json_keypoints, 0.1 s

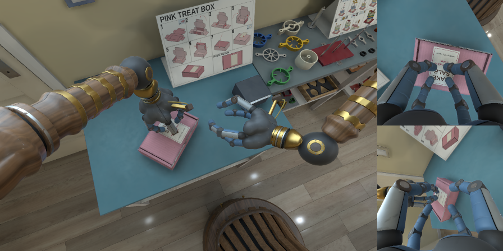R 599 128 181, 70 52 -50, -63 11 -77, 69, tips 0 -44 179, 45 0 179, 0 44 179, -44 0 179. L 667 292 98, -14 -21 -97, -97 -17 18, 42, tips 0 24 178, 24 0 179, 0 -38 185, -38 -3 184. Base. Camera 384 326 763, 35 -13 -93, -31 -95 2
{"right": {"points": [515.0, 65.7, 240.4, 626.8, 122.5, 214.9, 570.5, 132.6, 146.5], "thumb": [0.0, -44.4, 178.8], "index": [44.7, -0.2, 179.1], "middle": [0.0, 44.4, 178.6], "ring": [-44.4, -0.1, 178.5]}, "left": {"points": [684.0, 317.0, 214.5, 636.3, 286.6, 104.1, 696.9, 297.1, 92.8], "thumb": [0.0, 24.3, 178.4], "index": [24.5, -0.1, 178.7], "middle": [-0.1, -37.8, 184.6], "ring": [-38.2, -3.2, 184.2]}, "base": [0.0, 0.0, 0.000]}

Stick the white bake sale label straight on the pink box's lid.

{"right": {"points": [523.4, 38.5, 245.9, 630.9, 102.7, 219.2, 573.6, 108.4, 151.1], "index": [44.7, -0.1, 179.1], "middle": [0.1, 44.5, 178.6], "ring": [-44.4, -0.2, 178.4]}, "left": {"points": [677.3, 311.6, 217.6, 629.9, 291.4, 103.7, 698.9, 298.9, 95.1], "thumb": [0.0, 25.8, 178.4], "index": [26.1, -0.1, 178.7], "middle": [0.3, -44.3, 184.9], "ring": [-38.6, -1.6, 183.0]}, "base": [-0.2, 0.0, -0.001]}
